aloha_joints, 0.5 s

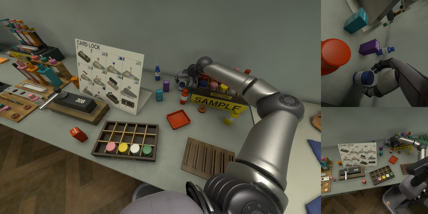R joints 110 58 68 82 -78 -46 -29, 613 -264 57, 21 -21 -95, 72 70 0, 48, tips 12 9 104, 20 69 105, 5 69 106, -8 34 55. Torso joints 626. Base. Head -13 52. Camera 125 -19 492, 60 -13 -78, -22 -98 0
[1.912, 1.019, 1.182, 1.439, -1.370, -0.798, -0.500, 0.59, 0.012, 0.009, 0.104, 0.020, 0.069, 0.105, 0.005, 0.069, 0.106, -0.008, 0.034, 0.055, 0.626, 0.000, 0.000, 0.000, -0.220, 0.901]

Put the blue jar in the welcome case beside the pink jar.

[1.902, 1.020, 1.173, 1.444, -1.376, -0.779, -0.496, 0.51, 0.012, 0.014, 0.104, 0.020, 0.065, 0.105, 0.005, 0.064, 0.106, -0.008, 0.034, 0.055, 0.626, 0.000, 0.000, 0.000, -0.220, 0.901]
